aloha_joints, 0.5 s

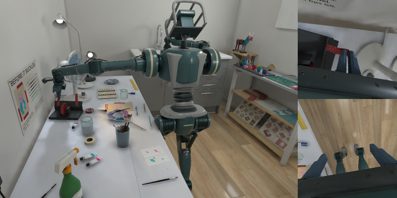R joints 98 20 -85 87 -83 98 -113, 478 -52 266, 0 0 -100, 0 -100 0, 110. L joints 93 100 -111 49 113 -55 27, 254 817 116, 35 18 -92, 93 -14 32, 6. Torso joints 351. Base. Camera -1113 500 685, 88 -22 -42, -23 -97 3
[1.621, 1.738, -1.941, 0.858, 1.977, -0.966, 0.468, 0.06, 1.714, 0.355, -1.486, 1.511, -1.444, 1.712, -1.969, 1.00, 0.351, 0.000, 0.000, 0.000]

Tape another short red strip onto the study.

[1.621, 1.758, -1.924, 0.860, 1.969, -0.980, 0.453, 0.00, 1.714, 0.355, -1.486, 1.513, -1.444, 1.712, -1.969, 1.00, 0.351, 0.000, 0.000, 0.000]
